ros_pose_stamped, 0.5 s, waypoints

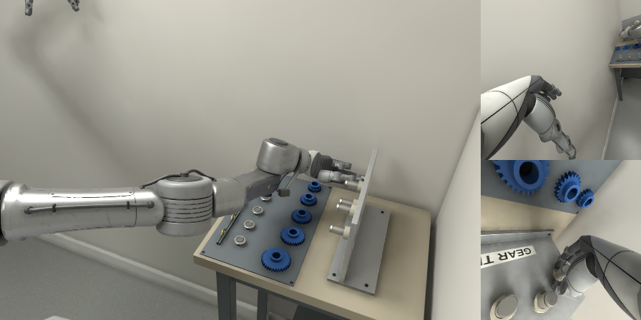R 942 -312 115, 60 -80 0, 65 49 -58, 26, tips 15 29 134, 26 71 135, 7 71 135, -11 47 60. L 396 405 450, 0 0 -100, -100 0 0, 104, tips 9 10 133, 25 -112 135, 6 -113 135, -11 -113 131. Base. Camera 280 -862 758, 40 71 -58, 87 -49 0
right_pose: {position: {x: 0.9418, y: -0.3118, z: 0.1149}, orientation: {x: 0.110, y: 0.697, z: -0.493, w: 0.508}}
right_gripper: {position: 0.0258}
right_thumb: {thumb_x: 0.0151, thumb_y: 0.0293, thumb_z: 0.1337}
right_index: {index_x: 0.0257, index_y: 0.0714, index_z: 0.1351}
right_middle: {middle_x: 0.0067, middle_y: 0.0711, middle_z: 0.1349}
right_ring: {ring_x: -0.0108, ring_y: 0.0471, ring_z: 0.0600}
left_pose: {position: {x: 0.3958, y: 0.4049, z: 0.4504}, orientation: {x: 0.707, y: -0.707, z: 0.000, w: 0.001}}
left_gripper: {position: 0.1037}
left_thumb: {thumb_x: 0.0088, thumb_y: 0.0100, thumb_z: 0.1331}
left_index: {index_x: 0.0249, index_y: -0.1124, index_z: 0.1349}
left_middle: {middle_x: 0.0065, middle_y: -0.1126, middle_z: 0.1353}
left_ring: {ring_x: -0.0114, ring_y: -0.1133, ring_z: 0.1313}
base: {forward: 0.0000, left: 0.0000, turn_left: 0.000}

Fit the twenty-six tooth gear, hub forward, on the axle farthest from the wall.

right_pose: {position: {x: 0.8996, y: -0.2593, z: 0.1136}, orientation: {x: 0.146, y: 0.729, z: -0.467, w: 0.479}}
right_gripper: {position: 0.0386}
right_thumb: {thumb_x: 0.0141, thumb_y: 0.0233, thumb_z: 0.1337}
right_index: {index_x: 0.0257, index_y: 0.0784, index_z: 0.1351}
right_middle: {middle_x: 0.0067, middle_y: 0.0781, middle_z: 0.1349}
right_ring: {ring_x: -0.0107, ring_y: 0.0436, ring_z: 0.0710}
left_pose: {position: {x: 0.3959, y: 0.4048, z: 0.4504}, orientation: {x: 0.707, y: -0.707, z: 0.000, w: 0.001}}
left_thumb: {thumb_x: 0.0088, thumb_y: 0.0099, thumb_z: 0.1331}
